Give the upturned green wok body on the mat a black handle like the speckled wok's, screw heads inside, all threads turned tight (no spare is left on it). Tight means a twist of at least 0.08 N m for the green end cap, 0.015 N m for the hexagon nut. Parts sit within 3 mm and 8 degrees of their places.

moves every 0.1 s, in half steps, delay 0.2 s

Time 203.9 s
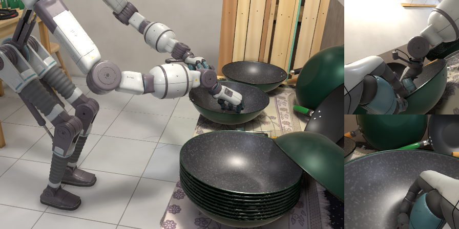C528 R574697637512590542593504465000t524545633i527567635m509555586e439632576 L543674668537574444459567562000t522446651i530429653m506428654e437616788

R498488500483478495500
R498494500478474494500
R498500498476474493500
R500498498478474492500
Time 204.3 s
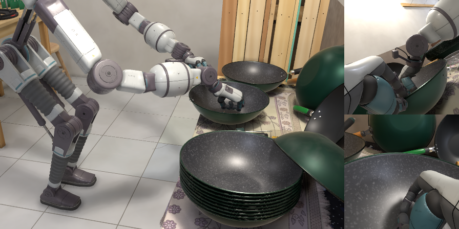C528 R574695637510595530598495481000t524545633i527567635m509555586e441630573 L543674668537574444459567562000t522446651i530429653m506427654e437616788

R496498499478474494500
R496498501478472494500
R498498500478472494500
R498500498476474493500e516476480
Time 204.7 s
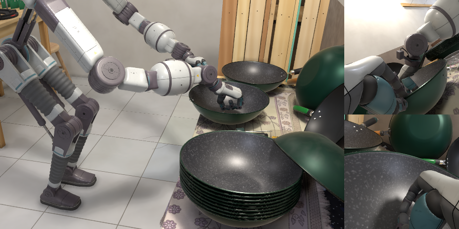C528 R573695636511598516599489502000t524545633i527567635m509555586e443626569 L543674668537574444459567562000t522446651i530429653m506428654e437616788

R498498498476474493500
R496498499478474494500
R498498500478474494500
R498500500478474494500
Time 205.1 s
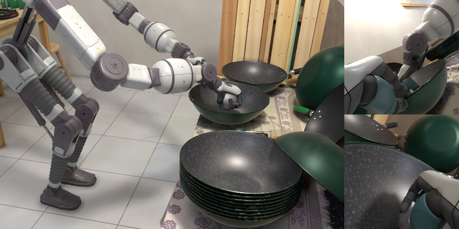C528 R573695635515599501596486524000t524545633i527567635m509555586e447621565 L543674668537574444459567562000t522446651i530429653m506428654e437616788

R496500499478474494500
R496500499478474494500
R496500501478472494500
R498498498476472493500
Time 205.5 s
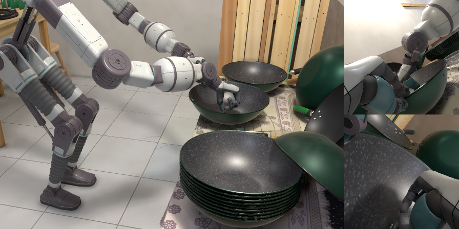C528 R572695635521597488588487545000t524545633i527567635m509555586e449618563 L543674668537574444459567562000t522446651i530429653m506427654e437616788

R495500497476474493500
R496502499478476494500
R496508499483480497500
R496516501487484498500
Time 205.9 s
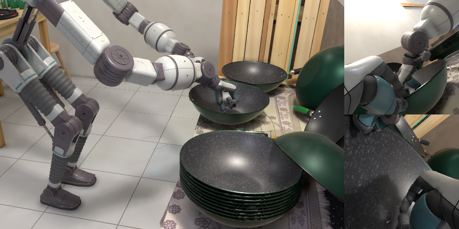C528 R572694634528593477578491561000t524545633i527567635m509555586e452613560 L543674668537574444459567562000t522446651i530429653m506428654e437616788

R500512500
hold
hold
hold
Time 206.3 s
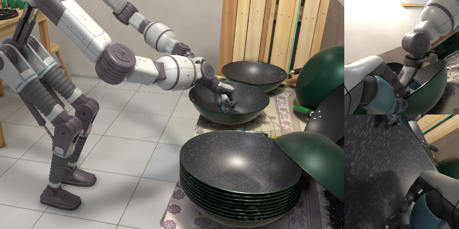C528 R572696634531591474574494567000t524545633i527567635m509555586e453612560 L543674668537574444459567562000t522446651i530429653m506428654e437616788

hold
R500502500500500498500
Lt502483493
hold
R500502500
hold
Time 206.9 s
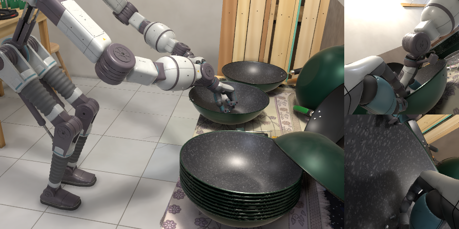C528 R572697634532591474574494567000t524545633i527567635m509555586e453613561 L543674668537574444459567562000t522446651i530429653m506427654e437616788

R500504500
hold
R500502500
R500502500
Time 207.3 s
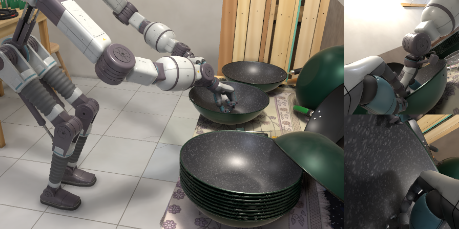C528 R572697634532591474574494567000t524545633i527567635m509555586e453613561 L543674668537574444459567562000t522446651i530429653m506427654e437616788

hold
R500502500
R500502500
R500504500
Re506494499
